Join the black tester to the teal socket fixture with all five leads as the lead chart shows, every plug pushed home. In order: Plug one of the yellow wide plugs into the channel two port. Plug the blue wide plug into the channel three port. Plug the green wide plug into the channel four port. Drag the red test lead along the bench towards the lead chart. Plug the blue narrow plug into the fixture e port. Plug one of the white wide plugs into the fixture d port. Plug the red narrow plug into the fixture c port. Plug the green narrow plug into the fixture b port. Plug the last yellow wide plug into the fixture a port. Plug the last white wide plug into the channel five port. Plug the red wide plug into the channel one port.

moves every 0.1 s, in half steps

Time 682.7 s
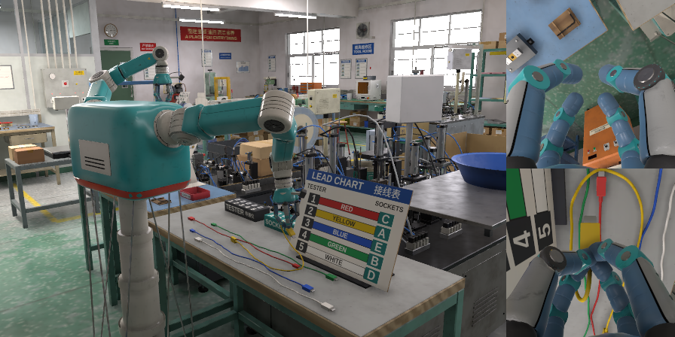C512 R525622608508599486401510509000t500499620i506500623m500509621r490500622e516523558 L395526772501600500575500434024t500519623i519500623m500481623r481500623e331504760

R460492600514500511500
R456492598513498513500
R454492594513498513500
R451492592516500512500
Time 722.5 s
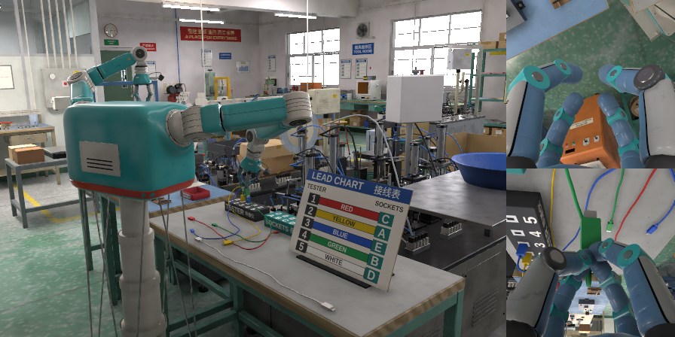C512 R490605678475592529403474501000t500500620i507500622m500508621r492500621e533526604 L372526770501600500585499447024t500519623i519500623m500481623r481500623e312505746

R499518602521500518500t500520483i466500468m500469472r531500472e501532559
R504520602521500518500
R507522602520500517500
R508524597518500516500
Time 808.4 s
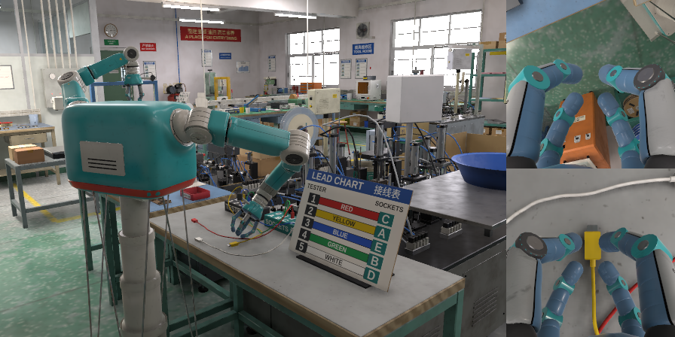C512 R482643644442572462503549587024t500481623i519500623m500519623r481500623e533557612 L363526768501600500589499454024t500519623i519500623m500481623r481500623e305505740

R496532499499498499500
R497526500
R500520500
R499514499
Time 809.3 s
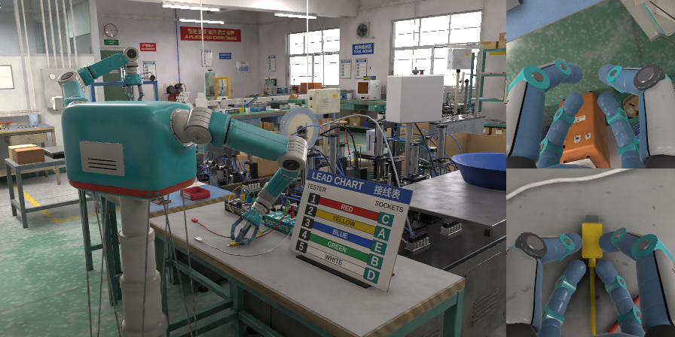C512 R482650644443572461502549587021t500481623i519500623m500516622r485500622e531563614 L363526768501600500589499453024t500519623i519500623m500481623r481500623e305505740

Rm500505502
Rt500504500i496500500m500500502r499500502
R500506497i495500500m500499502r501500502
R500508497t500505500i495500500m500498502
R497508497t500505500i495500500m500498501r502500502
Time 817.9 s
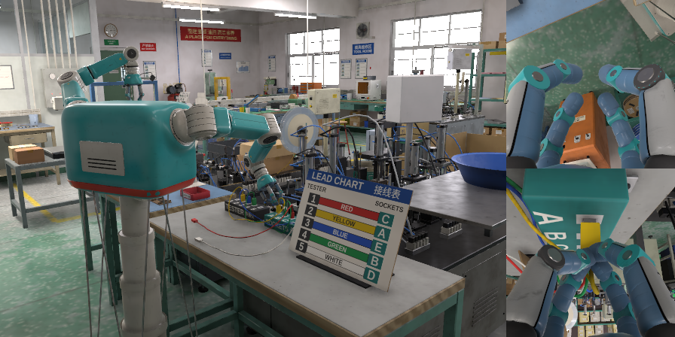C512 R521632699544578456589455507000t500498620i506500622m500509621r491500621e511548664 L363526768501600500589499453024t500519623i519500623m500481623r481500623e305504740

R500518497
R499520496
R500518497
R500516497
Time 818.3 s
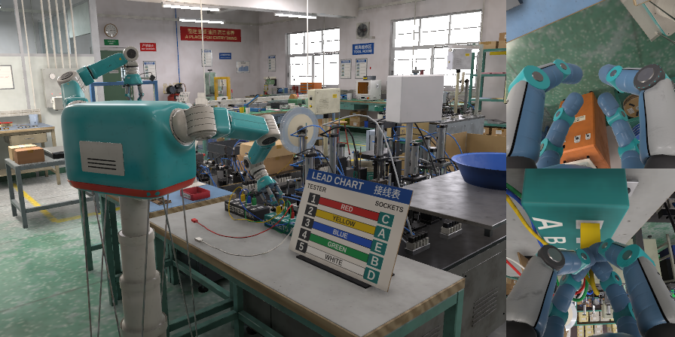C512 R521633699544578456589454508000t500498620i506500622m500509621r491500621e510549664 L363526768501600500589499453024t500519623i519500623m500481623r481500623e305504740

R500514497
R500510497
R500502497
R500496497
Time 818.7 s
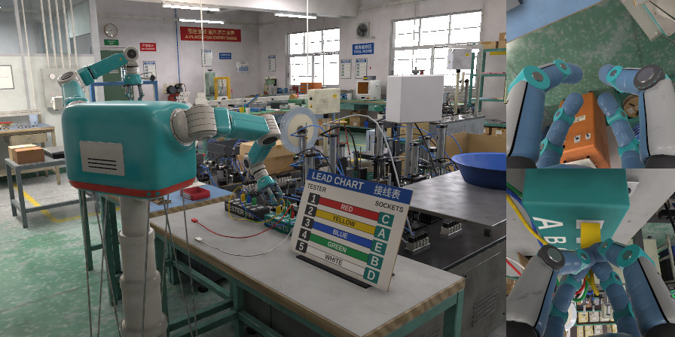C512 R521633699544578456589455508000t500498620i506500622m500509621r491500621e511549664 L363526768501600500589499454024t500519623i519500623m500481623r481500623e305504740

R500496497
hold
hold
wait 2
R500494497
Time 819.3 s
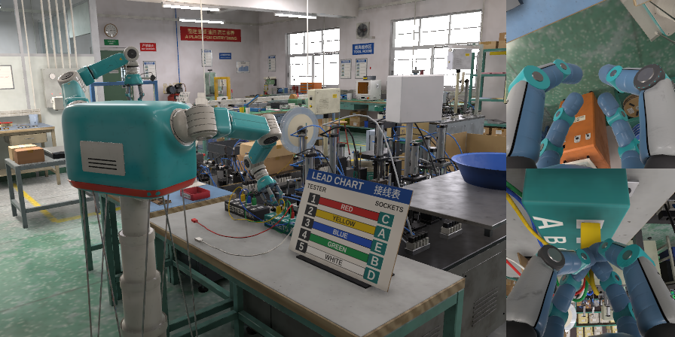C512 R521633699543579456589455508000t500498620i506500622m500509621r491500621e511549664 L363526768501600500589499454024t500519623i519500623m500481623r481500623e305504740

hold
hold
hold
hold
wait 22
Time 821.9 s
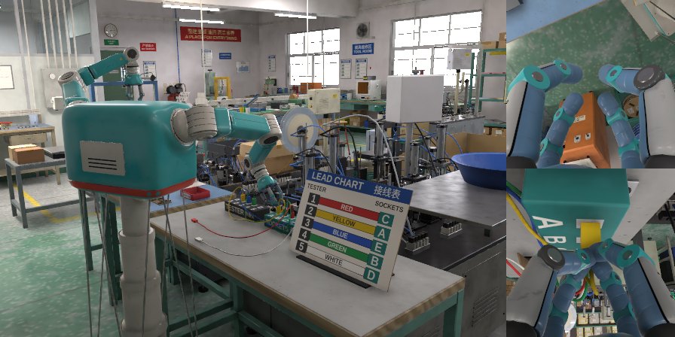C512 R521633698543579456589455508000t500498620i506500622m500509621r491500621e511548664 L363526768501600500589499454024t500519623i519500623m500481623r481500623e305504740

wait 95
Rt500514488i472500476m500474478r526500478
Rt500499498i490500492m500490493r510500493
Rt500486503i509500500m500506501r494500501
Rt500484504i513500502m500510502r490500502
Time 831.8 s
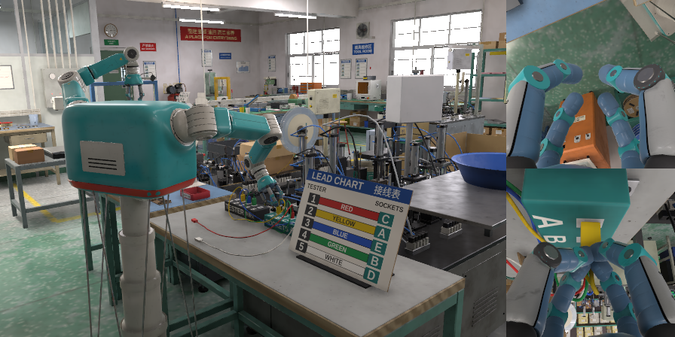C512 R521632698543579456589455508002t500494620i507500621m500510621r490500621e511548664 L363526768501600500589499454024t500519623i519500623m500481623r481500623e305504740

Ri511500502m500512502r488500502
Ri508500502m500508502r491500502
Rm500503501r497500501
Rt500499500
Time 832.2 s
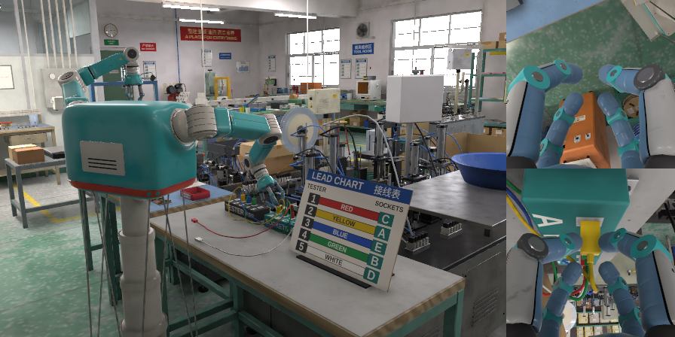C512 R521632698543579456589455508025t500481623i519500623m500519624r480500623e511548664 L363526768501600500589499454024t500519623i519500623m500481623r481500623e305504740

Rm500499500
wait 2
R499496499
R494482503
R487462507
R476444501507498510500
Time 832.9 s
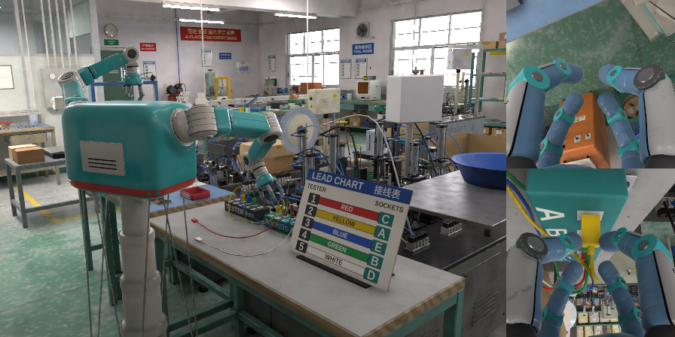C512 R520629699543579456589455508025t500481623i519500623m500519623r481500623e512546664 L363526768501600500589499454024t500519623i519500623m500481623r481500623e305504740

R463432489514496523500
R452424474520496534500
R444424466524494544500
R431444462530492547500
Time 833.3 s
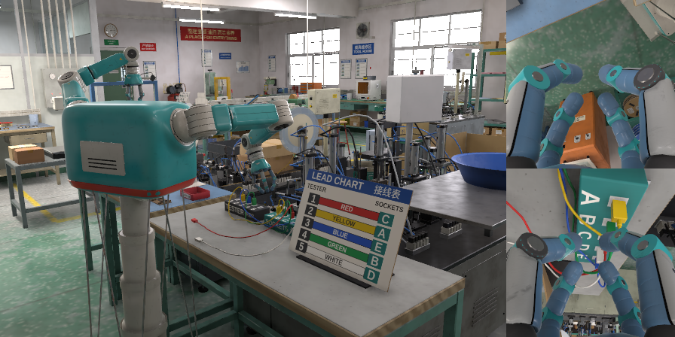C512 R510614695524592470597477506025t500481623i519500623m500519623r481500623e523533651 L363526768501600500589499453024t500519623i519500623m500481623r481500623e305504740

R420470459532492547500
R412496460532492547500
R410518463534490545500
R408532470537490545500
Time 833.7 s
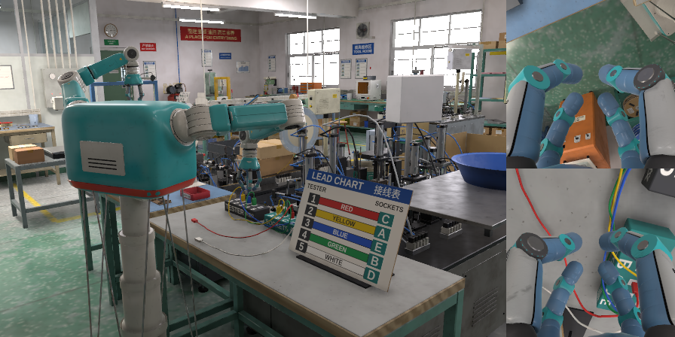C512 R490612688492600495599509512025t500481623i519500623m500519623r481500623e532533634 L363526768501600500589499454024t500519623i519500623m500481623r481500623e305504740

R408536478541492547500
R408536481541492547500e512548446
R410536477541490547500
R412536471537490543500
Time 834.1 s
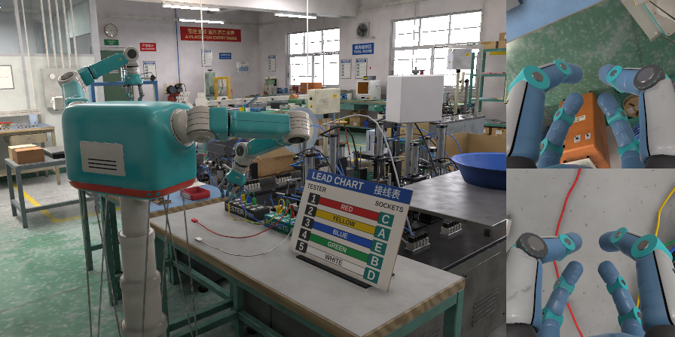C512 R469620684457588522589537525025t500481623i519500623m500519623r481500623e535544621 L363526768501600500589499454024t500519623i519500623m500481623r481500623e305505740

R418538469530492535500
R427542466521494527500
R436544464514498517500
R448544464508498509500
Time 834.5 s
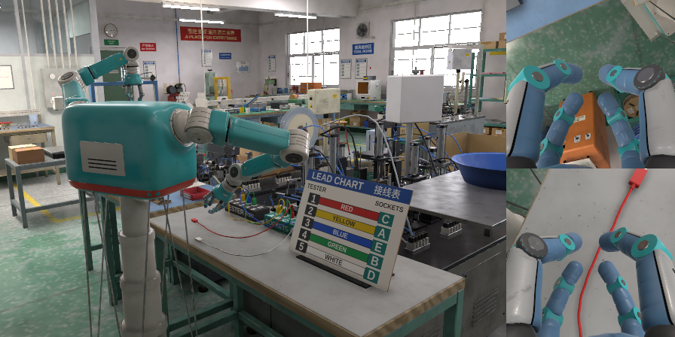C512 R452629677439572534579550536025t500481623i519500623m500519623r481500623e533559615 L363526768501600500589499453024t500519623i519500623m500481623r481500623e305505740

R453544464
R458542466
R462542467
R475526477
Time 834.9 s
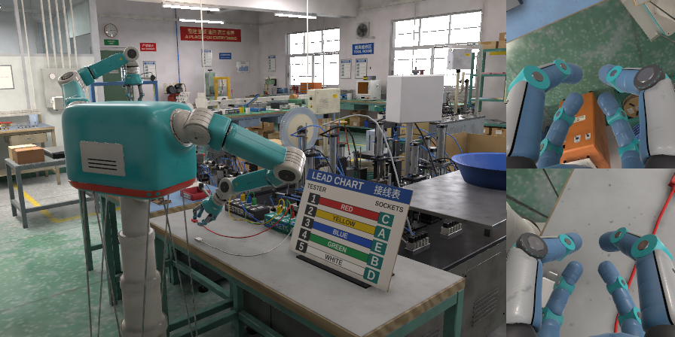C512 R442638670438570535578550538025t500481623i519500623m500519623r481500623e528573609 L363526768501600500589499453024t500519623i519500623m500481623r481500623e305505740

R490508490
hold
hold
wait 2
R500500500
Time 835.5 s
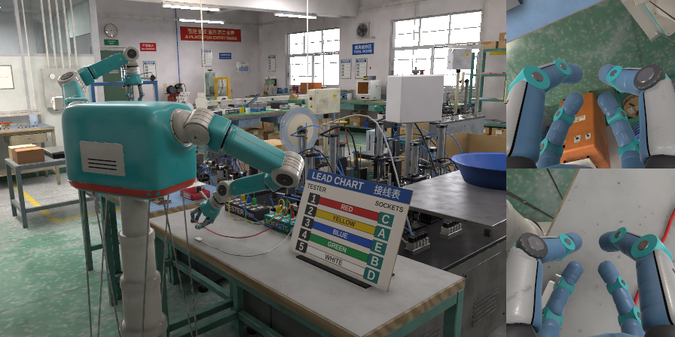C512 R441640669438570535578550537025t500481623i519500623m500519623r481500623e527575608 L363526768501600500589499454024t500519623i519500623m500481623r481500623e305505740

hold
hold
hold
B500500494
B500500481
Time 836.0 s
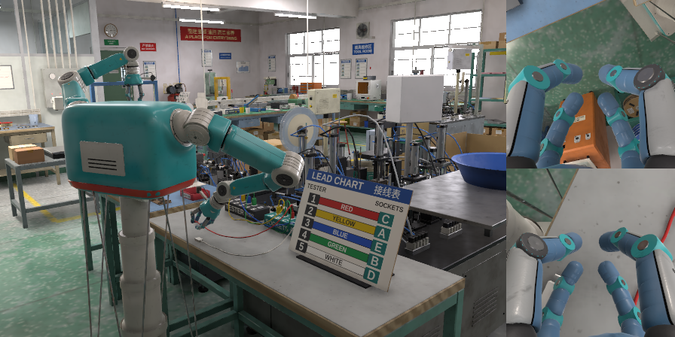C512 R441640669438570535578550537025t500481623i519500623m500519623r481500623e527575608 L363526768501600500588499453024t500519623i519500623m500481623r481500623e305505740

R500498497 B500500463
R501498496500502500500 L503498497 B500499450
B500498440
B500497434
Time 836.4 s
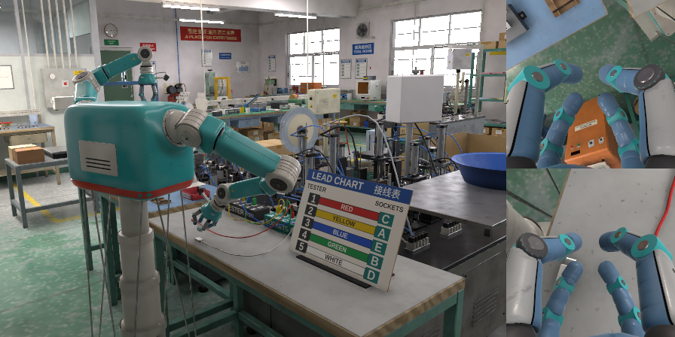C512 R445640662444570543583550526025t500481623i519500623m500519623r481500623e521575590 L381526771501600500581499442024t500519623i519500623m500481623r481500623e319505751

B500495431
L500496500 B501493434
B500491441
B500489453
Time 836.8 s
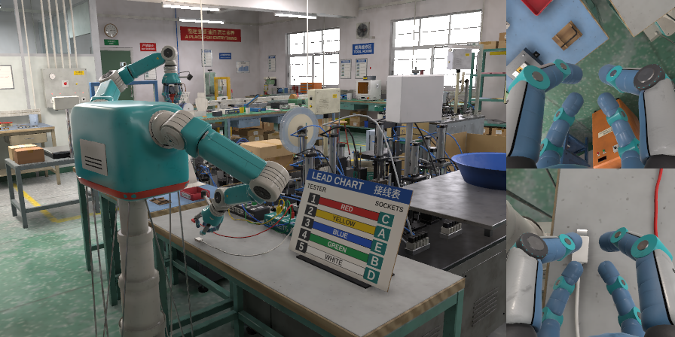C512 R449640653453570554586550509025t500481623i519500623m500519623r481500623e509575567 L408526772501600500568499427024t500519623i519500623m500481623r481500623e343505765

B499488465
L496498498 B499486484
L494498498
R498498499 L494496498
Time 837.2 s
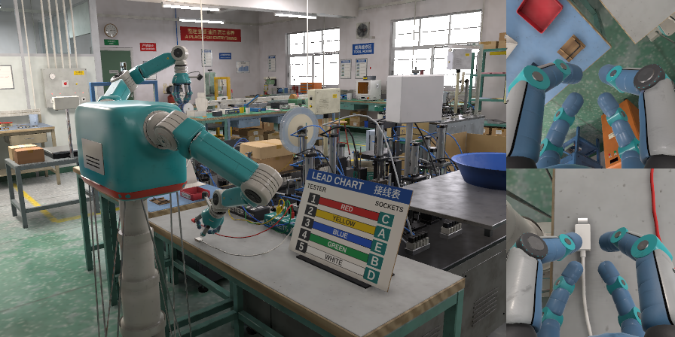C512 R450640650457570557586550503025t500481623i519500623m500519623r481500623e504575560 L417526772501600500563499423024t500519623i519500623m500481623r481500623e352505768

L494496498
hold
hold
hold
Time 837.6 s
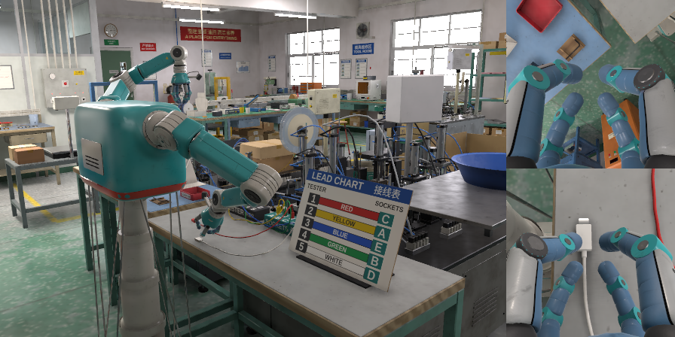C512 R450640650457570557586550503025t500481623i519500623m500519623r481500623e504575560 L416526772501600500563499423024t500519623i519500623m500481623r481500623e351505768

hold
R488514502 B500500500
R481528505500498500500
R483532506
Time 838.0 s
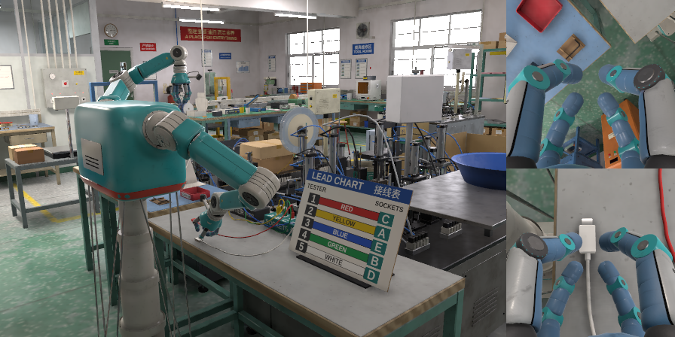C512 R447643650457570556586550504025t500481623i519500623m500519623r481500623e503578561 L416526772501600500563499423024t500519623i519500623m500481623r481500623e351505768

R486528503498498499500
R491522501
R498516499
R500512500
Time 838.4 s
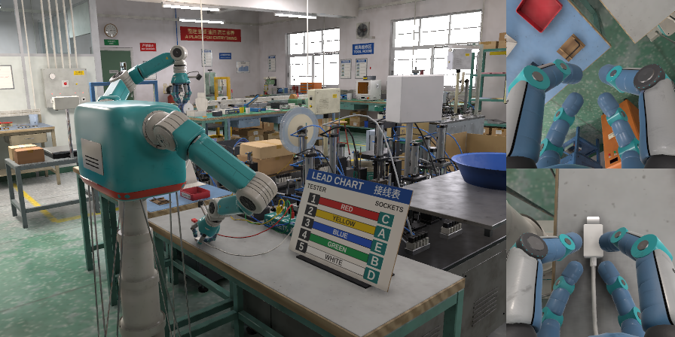C512 R446649651456571555587550504025t500481623i519500623m500519623r481500623e501582563 L416526772501600500563499423024t500519623i519500623m500481623r481500623e351505768

R498508499
R499508497
R501506498500500500500r497500501
Rm500504502
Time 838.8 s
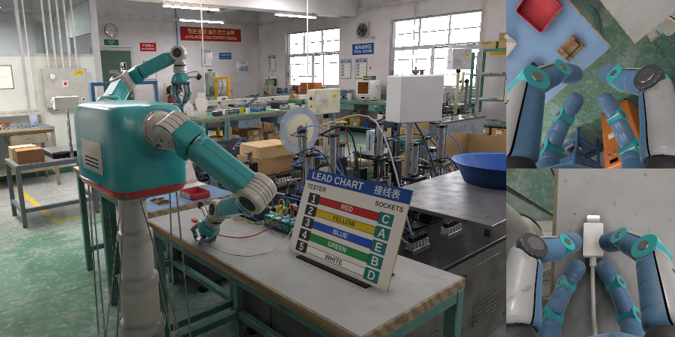C512 R446650651456570556586550505022t500481623i519500623m500516622r484500622e501582563 L416526772501600500563499423024t500519623i519500623m500481623r481500623e351505768

Rr495500502
Rt500505500i495500500m500499502r500500502
R501506498i494500500m500498502r501500502
R501508498t500506500m500497501r502500502
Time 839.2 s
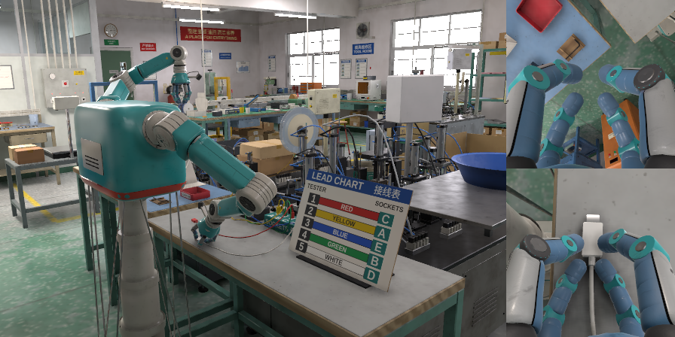C512 R446650651456570556586550505016t500484623i516500624m500514623r486500622e501582563 L416526772501600500563499423024t500519623i519500623m500481623r481500623e351505768

R498508499t500506500i494500500m500496501r503500501
R498508499t500505500i494500500m500502501r497500501
R498510499t500506500i494500500
Rt500506499i493500499r496500501
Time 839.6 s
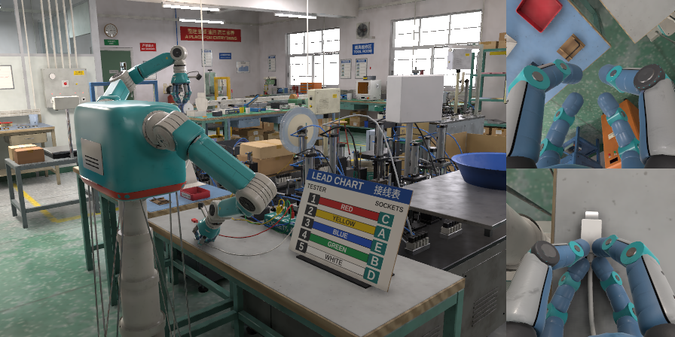C512 R446650651456570556586550505007t500490624i511500624m500510622r489500622e500582563 L416526772501600500563499423024t500519623i519500623m500481623r481500623e351505768

R499510497t500506500i498500499m500503501
Rt500506497i490500495m500495498r504500499
Rt500507496i487500494m500492497r506500498
R501512498t500508495r507500497
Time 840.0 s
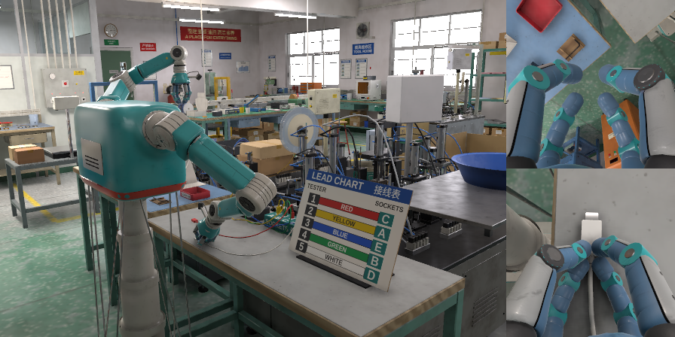C512 R445650651456570556586550505005t500492624i511500624m500511622r489500622e500582563 L416526772501600500563499423024t500519623i519500623m500481623r481500623e351505768

Ri487500494
hold
hold
R500506496
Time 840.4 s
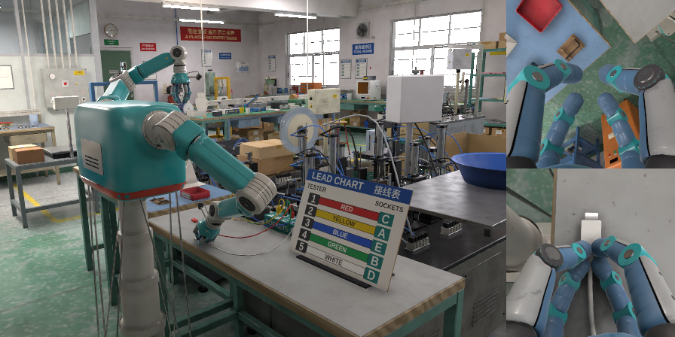C512 R446650651456569557586550505004t500492624i510500625m500510622r489500622e501582563 L416526772501600500563499423024t500519623i519500623m500481623r481500623e351505768

R500498496
R499492497
R499486497
R500476500t500505497i488500493m500492496r507500496
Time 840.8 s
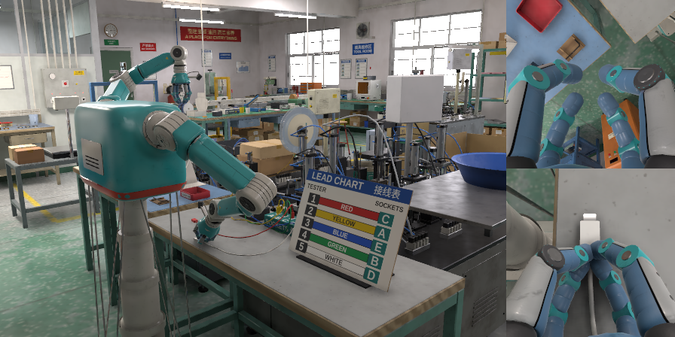C512 R446649651456571556586550504000t500495622i508500624m500509622r490500622e501582563 L416526772501600500563499423024t500519623i519500623m500481623r481500623e351505768

R500468500t500506497i487500493m500491495r509500496
R500464500t500507496i486500492m500490494r510500495
R498464499t500508495i485500491m500489493r511500494
R498476499t500509495i484500490m500487492r512500493
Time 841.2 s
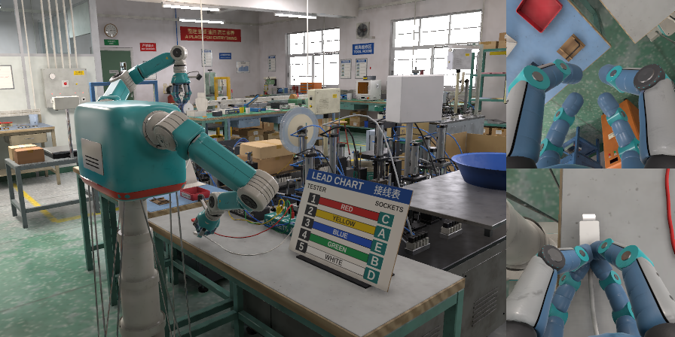C512 R446642651456571556586550504000t500495622i507500624m500509622r490500622e502579562 L416526772501600500563499423024t500519623i519500623m500481623r481500623e351505768

R498490499t500509494i483500489m500486491r514500492
Rt500510494i481500488m500485491r515500492
Rt500511493i480500487m500484490r516500491
R502496501499502502500i479500486m500482489r517500490
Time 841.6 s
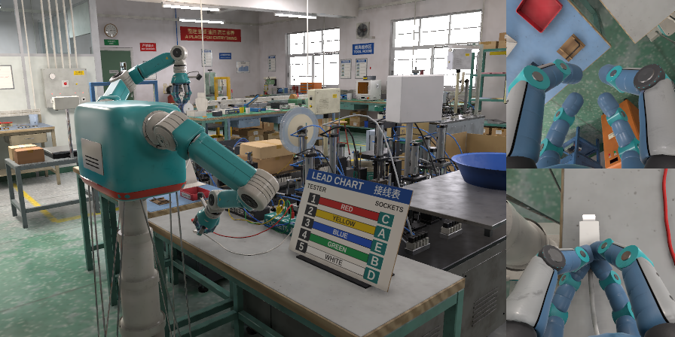C512 R446641651456571556586550504000t500496622i507500623m500509622r490500622e502579561 L416526772501600500563499423024t500519623i519500623m500481623r481500623e351505768

R512486513490518513500t500512492i478500485m500481488r518500488
R523474529479534526500i477500484m500480487r519500488e510494517
R527468535475540531500t500513491i476500483m500479486r520500487e511494522
R529466535475540531500t500514490i475500481m500478484r521500485e508498518
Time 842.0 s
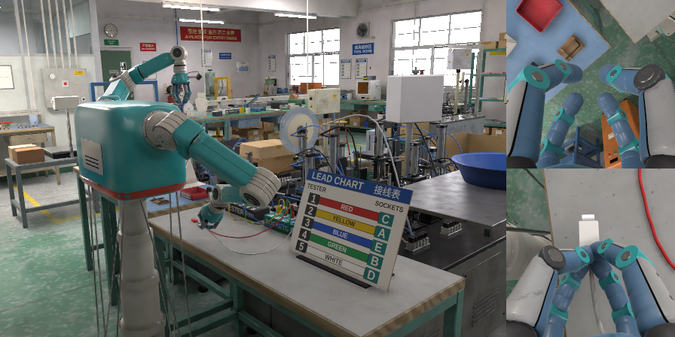C512 R450637656457571555576562480000t500497621i507500623m500508622r490500622e504578564 L416526772501600500563499423024t500519623i519500623m500481623r481500623e351505768

R528468533474540533500t500515490i474500480m500477483r522500484
R528468531474540533500t500515489i473500479m500476482r523500483
R527466530475542531500t500515489i472500478m500475481r524500482
R524468531475542531500t500516488i471500477m500474480r525500481
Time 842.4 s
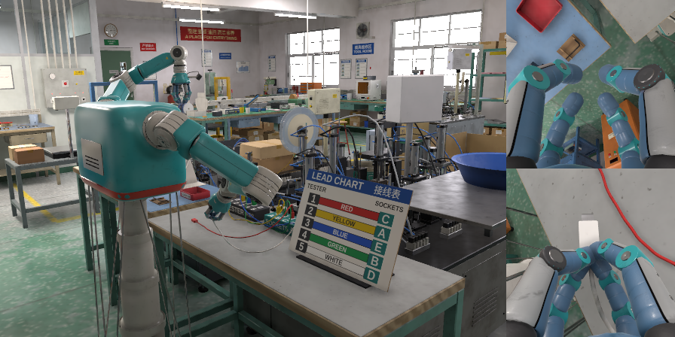C512 R456630663457572554548569446000t500498621i507500623m500508622r490500622e505578568 L416526772501600500563499423024t500519623i519500623m500481623r481500623e351505768

R524470531475540531500i470500476m500473479r526500480
R525472530475540531500t500517487i469500474m500472478r527500479
R527474530475542531500t500518486i468500473m500471476r528500478
R528478533475542529500i468500472m500471476r529500477
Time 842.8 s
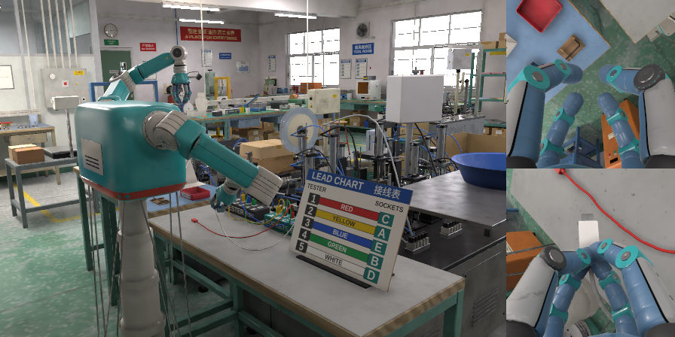C512 R462625670456573553511563423000t500498621i507500623m500508622r490500622e506579573 L416526772501600500563499423024t500519623i519500623m500481623r481500623e351505768

R529482534475542531500t500519485i467500471m500470474r530500476
R531486534475542531500t500519484i466500469m500469473r531500474
R531488536475542529500t500520484i465500468m500468472r531500474
R532490537475542529500t500520483i465500467m500467470r532500472
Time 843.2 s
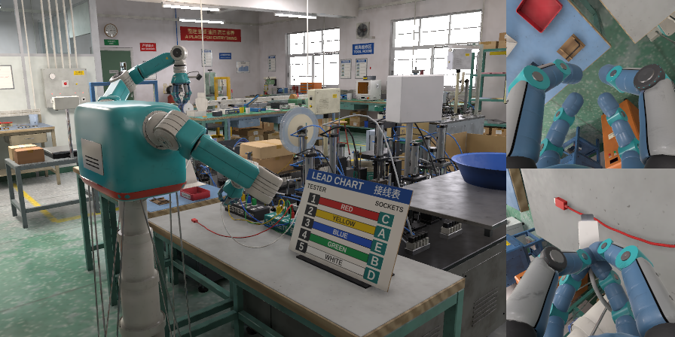C512 R469622678457573553472545415000t500499620i506500623m500508622r490500622e506580579 L416526772501600500563499423024t500519623i519500623m500481623r481500623e351505768

R533490535475542531500t500521482i464500465m500467469r533500471
R533490535475542531500
R532492537473542528500
R532492537473542528500
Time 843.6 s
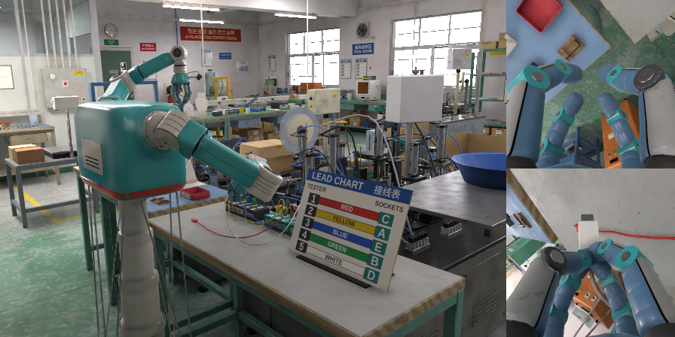C512 R477621686457574552438518423000t500499620i506500623m500508622r491500622e506580587 L416526772501600500563499423024t500519623i519500623m500481623r481500623e351505768

R532492537475542529500
R535492536475542529500
R533490535475542529500
R532490537475542529500
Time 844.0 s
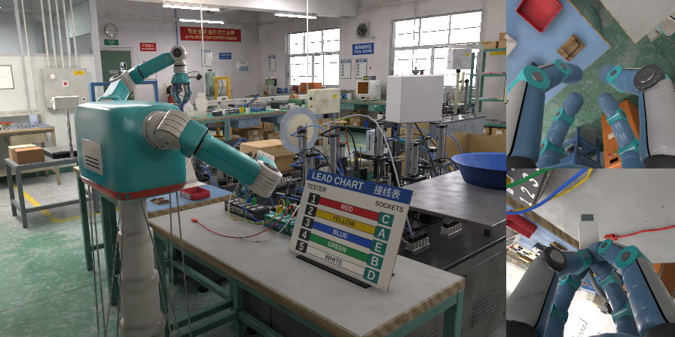C512 R485619695457575551416488446000t500499620i506500623m500508622r491500622e506579595 L416526772501600500563499423024t500519623i519500623m500481623r481500623e351505768

R534492540475542529500
R535494540473542528500
R542498545473542528500
R548502552476540527500
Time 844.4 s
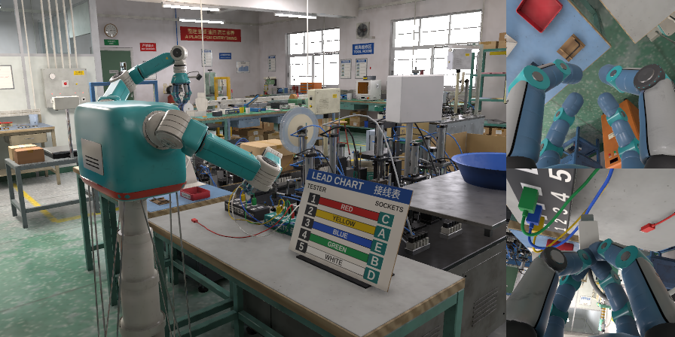C512 R493619704457575550410461480000t500499620i506500623m500508622r491500622e505576606 L416526772501600500563499423024t500519623i519500623m500481623r481500623e351505768

R549510555484528517500
R548520552492516510500
R541530543
R528532531
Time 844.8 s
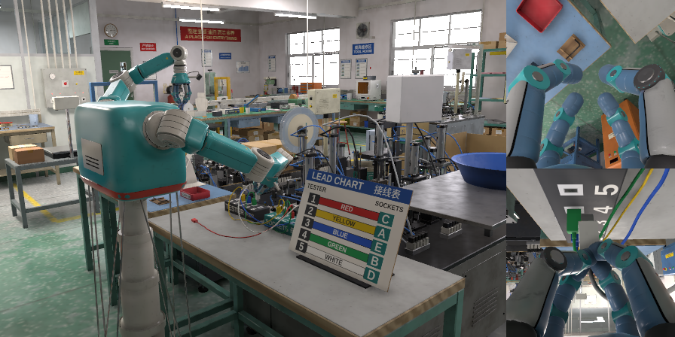C512 R504623716456575550413451496000t500499620i506500623m500508622r491500622e500572623 L416526772501600500563499423024t500519623i519500623m500481623r481500623e351505768

R514520514
hold
hold
R501498498
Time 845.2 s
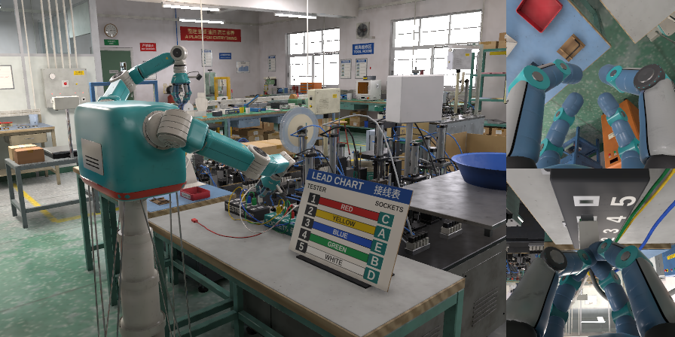C512 R505626718457575550412452496000t500499620i506500623m500508622r491500622e498572627 L416526772501600500563499423024t500519623i519500623m500481623r481500623e351505768

hold
hold
hold
hold
R499496497
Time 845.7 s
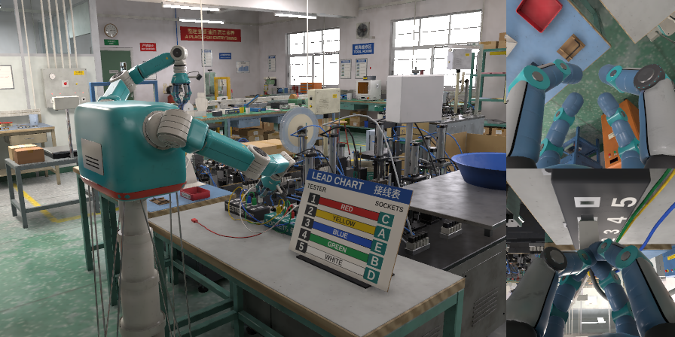C512 R506626718457575550412452497000t500499620i506500623m500508622r491500622e498572627 L416526772501600500563499423024t500519623i519500623m500481623r481500623e351505768

hold
R498496499
R498496499
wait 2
R500496496 B500500501
R502496494498502499500 L494496498 B500500504
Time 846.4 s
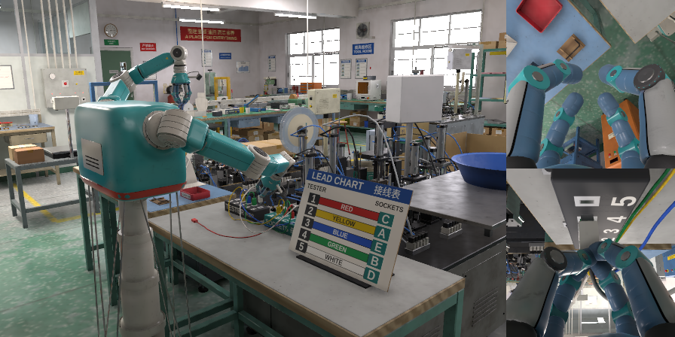C512 R506626718457575550412452497000t500499620i506500623m500508622r491500622e498572627 L416526772501600500563499423024t500519623i519500623m500481623r481500623e351505768

R503498493 L489496500500498500500 B500500508
R504496491500502500500 L484498502500496500500 B500500513
R503496488 L480498502 B500500517
R506496485500504500500 L478496499500496500500 B500501519
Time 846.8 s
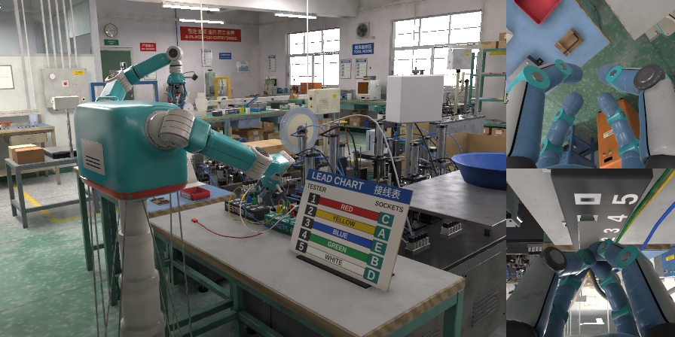C512 R505626719456576549412452496000t500499620i506500623m500508622r491500622e500572628 L410526773501600500567499426024t500519623i519500623m500481623r481500623e345505767

R512498479500506500500 L482496501 B500502520
R516498474500506500500 L488498501 B500503521
R518496471500506500500 L490498502 B500504522
R517496470500508500500 L492498503 B500505521
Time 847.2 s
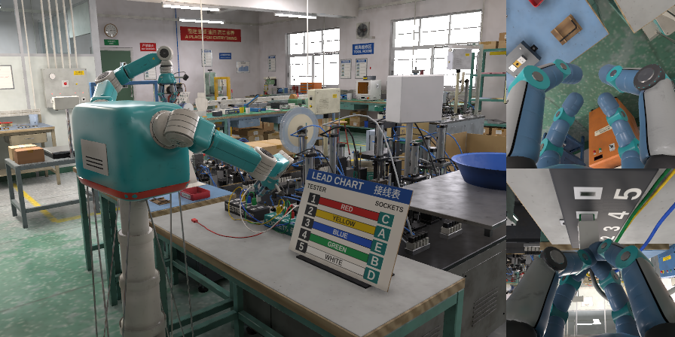C512 R503626721455576548412452494000t500499620i506500623m500508622r491500622e504574627 L399526773501600500572499431024t500519623i519500623m500481623r481500623e335505762

R518496471502508501500 B500505520
R518498471502508501500 L500496500 B500506518
R517496473500506500500 L502496501 B500507515
R514496476500506500500 L504498500 B500508511
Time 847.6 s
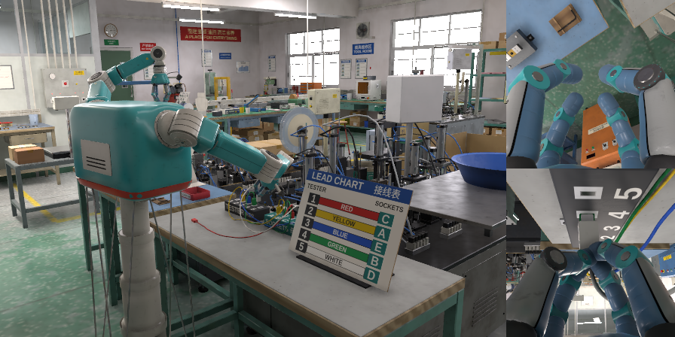C512 R504626720456576548412452494000t500499620i506500623m500508622r491500622e509575625 L392526774501600499576499435024t500519623i519500623m500481623r481500623e329505759

R512496479500506500500 L507498500501502498500 B500509508
R510498483500504500500 L510496499501504498500
R506496487500502500500 L510496499500504500500
R504496490500502500500 L510498499
